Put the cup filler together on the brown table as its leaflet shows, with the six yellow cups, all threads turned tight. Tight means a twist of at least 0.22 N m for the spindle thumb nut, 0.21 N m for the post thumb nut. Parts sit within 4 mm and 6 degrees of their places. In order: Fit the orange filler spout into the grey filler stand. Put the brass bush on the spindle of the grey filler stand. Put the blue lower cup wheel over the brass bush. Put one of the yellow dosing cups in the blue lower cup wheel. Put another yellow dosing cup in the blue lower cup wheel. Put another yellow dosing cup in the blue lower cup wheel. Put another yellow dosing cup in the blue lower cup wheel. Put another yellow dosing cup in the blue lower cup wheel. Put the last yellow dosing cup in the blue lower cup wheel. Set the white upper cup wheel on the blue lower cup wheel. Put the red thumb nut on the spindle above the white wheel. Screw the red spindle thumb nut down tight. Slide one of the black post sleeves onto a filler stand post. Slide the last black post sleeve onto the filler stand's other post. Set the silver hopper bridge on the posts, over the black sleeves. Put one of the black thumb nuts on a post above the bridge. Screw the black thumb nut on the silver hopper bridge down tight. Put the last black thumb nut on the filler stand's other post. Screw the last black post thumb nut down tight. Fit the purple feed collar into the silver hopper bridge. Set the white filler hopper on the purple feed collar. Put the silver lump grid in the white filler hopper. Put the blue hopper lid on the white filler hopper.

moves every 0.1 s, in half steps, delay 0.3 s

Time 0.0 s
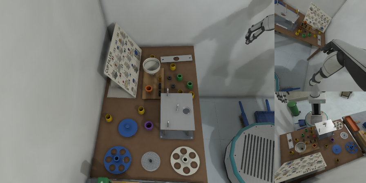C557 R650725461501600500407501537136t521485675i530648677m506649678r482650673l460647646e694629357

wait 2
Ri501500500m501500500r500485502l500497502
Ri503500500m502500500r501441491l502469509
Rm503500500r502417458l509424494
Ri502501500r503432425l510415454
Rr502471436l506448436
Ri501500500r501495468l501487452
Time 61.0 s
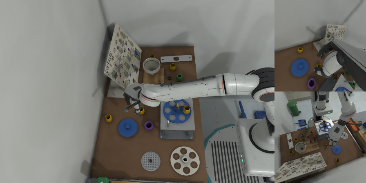C557 R465748388491599493455502589050t521530677i534602678m509602678r486557594l470555585e593662354

R411542507499496510500
R415548508499496508500
R427558507499496508500
R443564504
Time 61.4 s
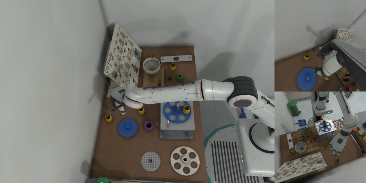C557 R447755390488599492452501588050t521530677i534602678m509602678r486557594l470555585e576675356

R465558505499498506500
R486544503
R498522502
hold
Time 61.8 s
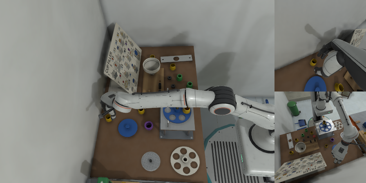C557 R430769391486599491449501586050t521530677i534602678m509602678r486557594l470555585e563692357

hold
hold
R493508507
R485516511500500502500
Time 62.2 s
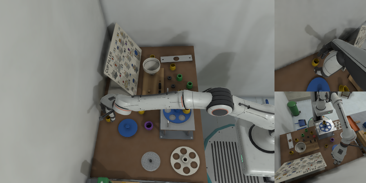C557 R428773391484598491449500586050t521530677i534602678m509602678r486557594l470555585e561695358

R487530511
R491536505t500503500i500496500m500498500
R498534502498502502500t500505500i500495500m500496500
R502524500m500496500
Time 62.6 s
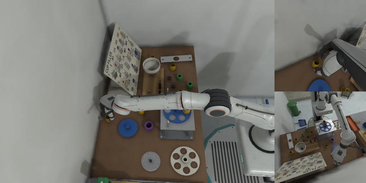C557 R426776392484598491449500586050t521530677i534602678m509602678r486557594l470555585e560698358

R502510500t501504500m500499500r500500499l500500499
Rt500501500m500499500r499500500l499500500
Rm500499500r499500500l500500501
Rt500502500i500496500m500498500r500500501l501500500
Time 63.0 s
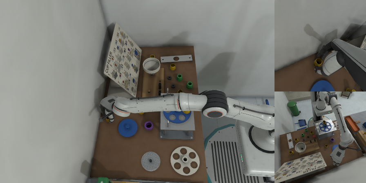C557 R425783393483598490450500586041t521535677i534598678m509598678r486557594l470555585e558702359

Rt500505500i500494500m500496500l501500500
Rt500505500i500494500m500496500
Rt500505500i500494500m500496500
Rt500505500i500494500m500496500
Rt500499500i500499500m500496501
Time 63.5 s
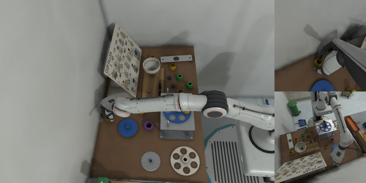C557 R425783393483598490450500586035t521538677i534594678m509596678r486557594l470555585e558702359

Rm500496500
Rt500503499i499496499m500500499
Rt501510498i499494499m500499499r500500498l500500499
Rt501513497i499493498m500498499r500500496l501500496
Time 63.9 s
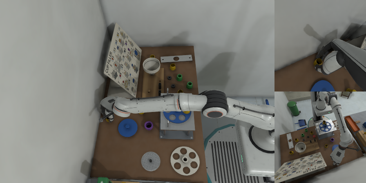C557 R425783393483598490450500586028t521541677i534590679m509591678r486557594l470555585e558702359

Rt501508499i499495499m500498500r500500496
Rt501508498i499494498m500498499r500500496l501501496
Rt501510498m500497499r500500496l501501496
Ri499493498r500500496
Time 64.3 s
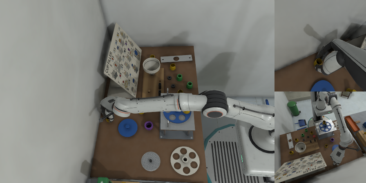C557 R425783393483598490450500586026t521542677i534589679m509591678r486557592l470555583e558702359

Rt501511498r500501496l500501497
Rr500501496l500501497
Rr500501496l500501497
Rt502511497m500496498r500501496l500501497
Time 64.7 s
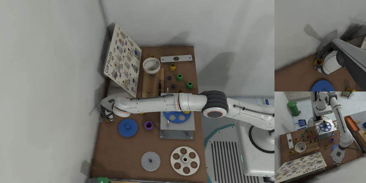C557 R425783393483598490450500586026t521542677i534589678m509590678r486557587l470556578e558702359

Ri498492498r499501497
Rr499502498l500501498
R502496500t502512497l500501499
Rr500502499
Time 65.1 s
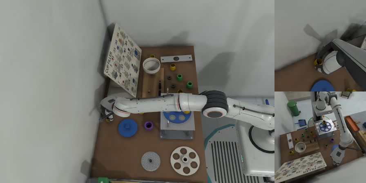C557 R425783393483598490450500586026t521542677i534589679m509590678r486558582l470558574e558702359

Rr500502499
R504486500
R504462500t501513497i499491498
R510434499502496500500
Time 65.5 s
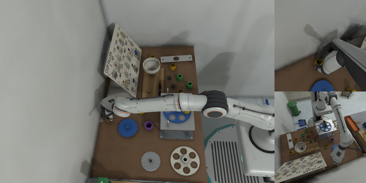C557 R425783393483598490450500586026t521542677i534589679m509590677r486560580l469559572e558702359

R520412498502488500500t502514497m499496499
R539404496500480500500i498491497
R555408493500474500500
R573418491498470500500
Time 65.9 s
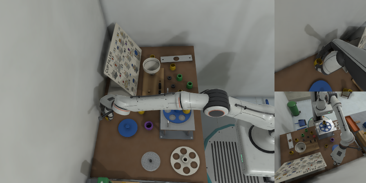C557 R426776393483598490449500586025t521542677i534589679m509590677r486561580l469559572e560698359

R584432488498466498500
R592442489498464498500
R596448487498464498500
R598454488498464498500
